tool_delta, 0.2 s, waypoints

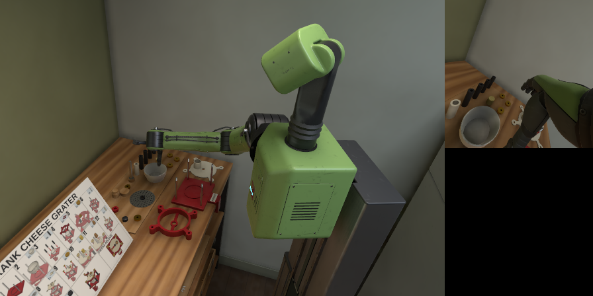R -187 816 1151, 2 96 27, 16 -27 95, 96, tips 15 -23 117, 21 115 119, 4 116 120, -13 116 116. Base. Camera 1849, 5 56 83, 100 -9 0

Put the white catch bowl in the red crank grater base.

R531513544516496522500t501502500i500500499m500500500r500500500 B500500500
